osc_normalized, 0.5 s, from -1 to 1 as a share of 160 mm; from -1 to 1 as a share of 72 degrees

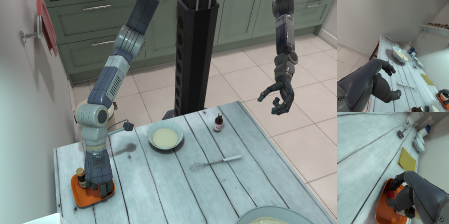R 486 -577 24, -11 -18 -98, 99 -1 -11, 28, tips 15 26 124, 24 69 126, 6 68 125, -10 40 66, -21 39 60. L 438 38 133, 20 -93 -31, -98 -21 -1, 50, tips 15 -14 124, 24 -79 125, 6 -79 125, -10 -40 66, -21 -39 60. Camera 945 -524 786, -65 23 -72, 33 94 0

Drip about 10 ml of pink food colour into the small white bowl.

[0.033, 0.088, 0.569, 0.013, -0.005, -0.007, 0.42, 0.000, 0.000, 0.000, -0.007, -0.005, 0.001, 0.000, 0.000, 0.000, 0.000, 0.000, 0.000, 0.000, 0.000, 0.000, 0.001, -0.002, 0.000, 0.000, 0.000, 0.000, -0.04, 0.000, 0.000, 0.000, 0.000, 0.000, 0.000, 0.000, 0.000, 0.000, 0.000, 0.000, 0.000, 0.000, 0.000, 0.000]
